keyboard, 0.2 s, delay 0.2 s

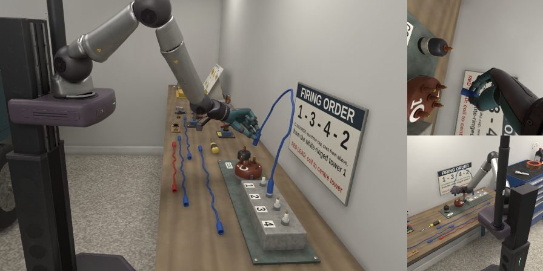R 204 349 1052, 74 57 -36, 51 -13 85, 9, tips 15 34 124, 24 58 126, 6 59 125, -10 43 56, -22 42 51. Base. Camera 1329, 1 32 95, 100 -5 0

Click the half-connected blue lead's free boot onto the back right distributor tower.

> d6 f18 s8 k4 q1 l2 x9
